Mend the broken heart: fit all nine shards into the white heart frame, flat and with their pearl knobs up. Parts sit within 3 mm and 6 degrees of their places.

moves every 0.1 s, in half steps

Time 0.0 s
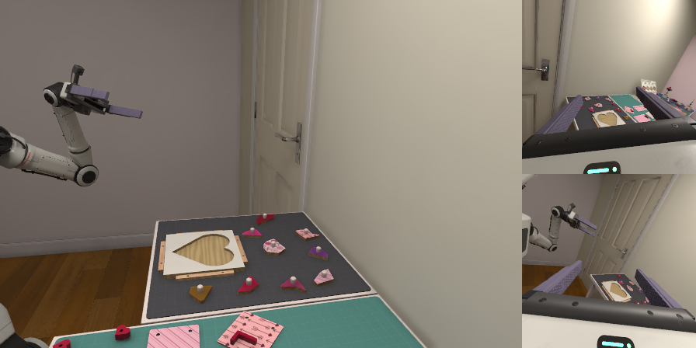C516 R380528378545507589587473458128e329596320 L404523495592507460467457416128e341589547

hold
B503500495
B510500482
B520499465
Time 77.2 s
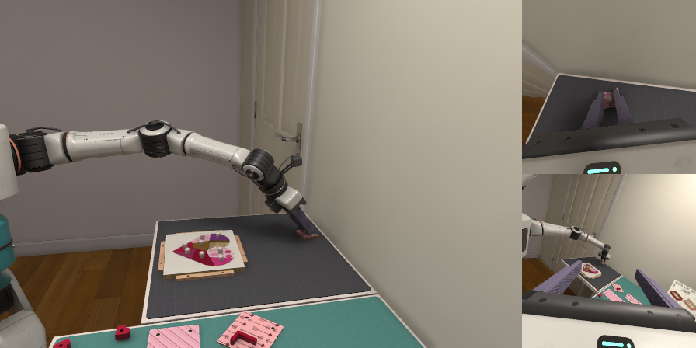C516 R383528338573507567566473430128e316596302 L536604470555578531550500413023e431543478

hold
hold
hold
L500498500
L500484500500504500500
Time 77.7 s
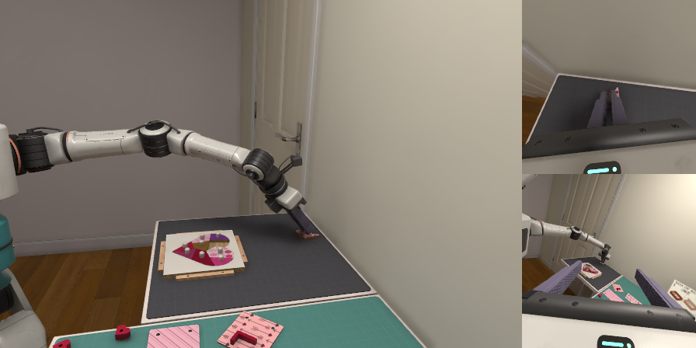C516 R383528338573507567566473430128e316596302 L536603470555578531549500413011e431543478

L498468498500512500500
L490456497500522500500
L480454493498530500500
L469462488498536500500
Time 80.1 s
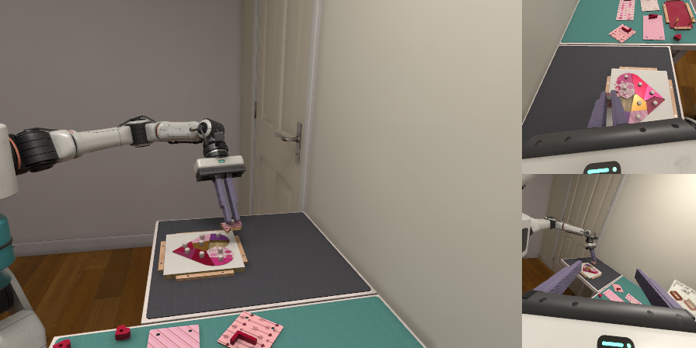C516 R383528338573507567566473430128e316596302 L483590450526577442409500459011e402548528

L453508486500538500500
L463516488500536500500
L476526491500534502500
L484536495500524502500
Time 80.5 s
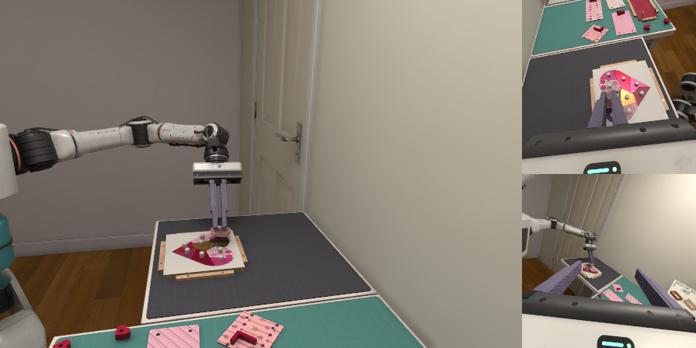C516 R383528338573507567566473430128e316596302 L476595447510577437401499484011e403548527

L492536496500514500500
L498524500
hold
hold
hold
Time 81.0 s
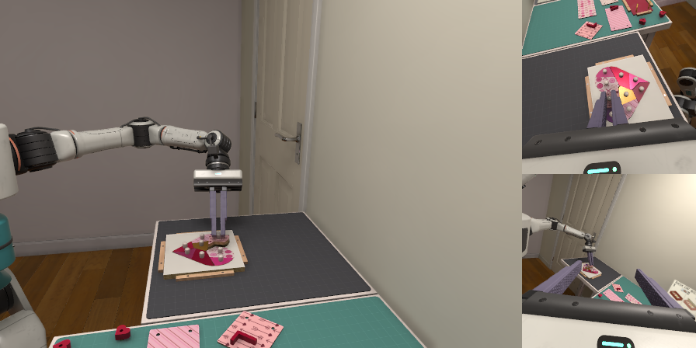C516 R383528338573507567566473430128e316596302 L475599447508577437401500488011e404548526

hold
L500504500
L500508498
L500512498502500500500
L500512500
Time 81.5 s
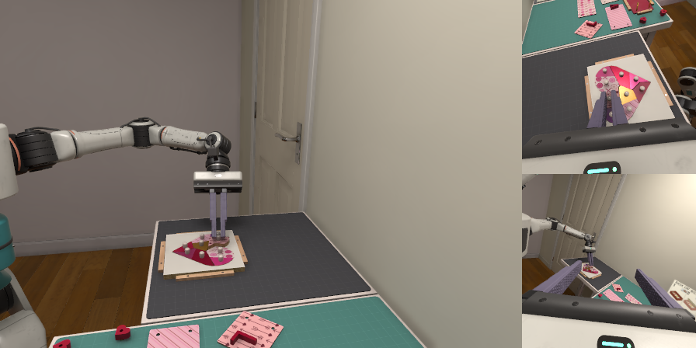C516 R383528338573507567566473430128e316596302 L475600447508577437401500488011e404548526

L500512500500502500500
L500512502
hold
hold
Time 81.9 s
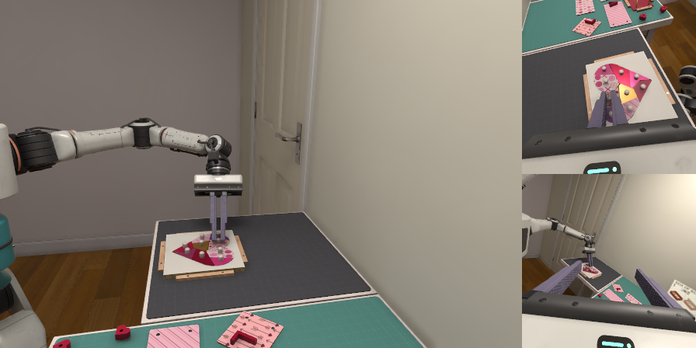C516 R383528338573507567566473430128e316596302 L475602447507577437401500488011e405549526

L500500500500500500512
hold
hold
hold
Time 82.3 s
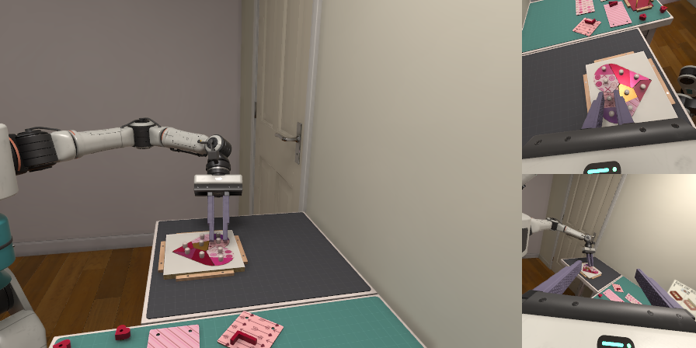C516 R383528338573507567566473430128e316596302 L475602447507577437401500489023e405549526

L500498500
L500482500
L498462502
L487440513
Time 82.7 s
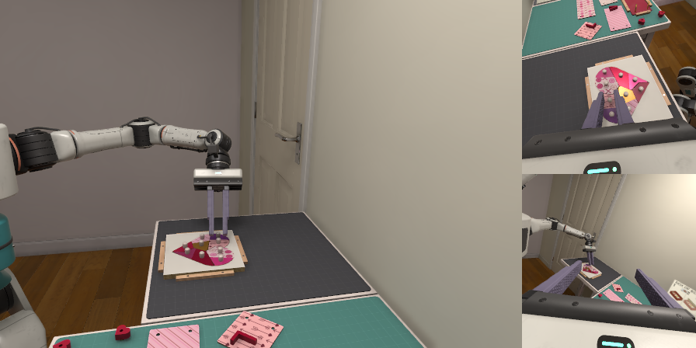C516 R383528338573507567566473430128e316596302 L475598448507577437401500488023e404548526

L471428528
L452430545
L439438557
Re502500500 L435452563e448532533
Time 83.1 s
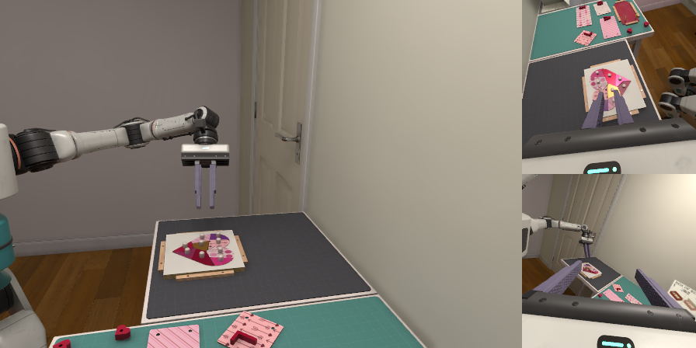C516 R383528338573507568567473431128e316596302 L464582458508577437401500488023e396550532

L437464559
L446476547
L460486536
L479494519
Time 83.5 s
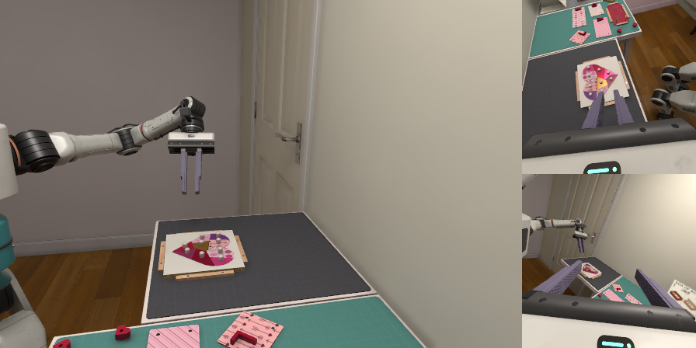C516 R383528338573507567566473430128e316596302 L454578467508577437401500488023e387557537

hold
hold
hold
hold
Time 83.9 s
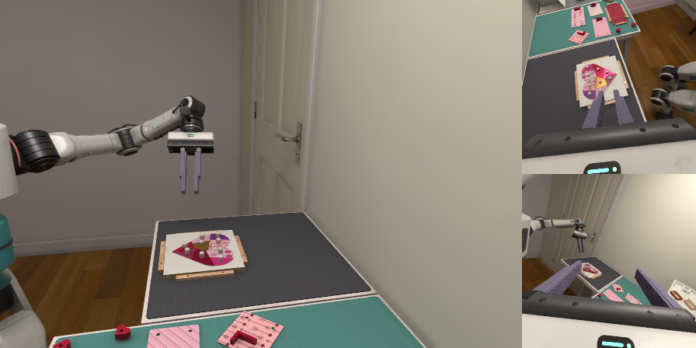C516 R383528338573507567566473430128e316596302 L453577468507577437401500488023e386557537

hold
hold
hold
hold
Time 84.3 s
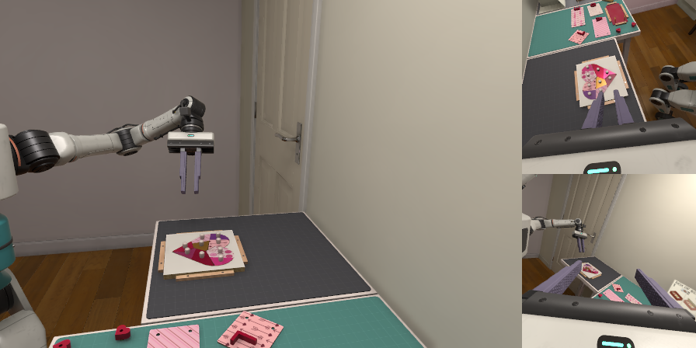C516 R383528338573507567566473430128e316596302 L453577468507577437401500489023e386557537

hold
hold
hold
hold
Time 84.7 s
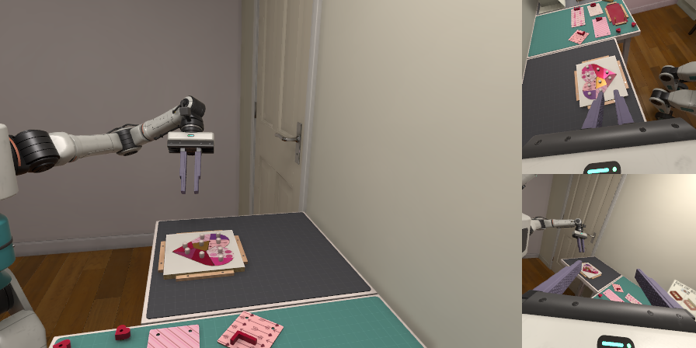C516 R383528338573507567566473430128e316596302 L453577468507577437401500489023e386557537

done
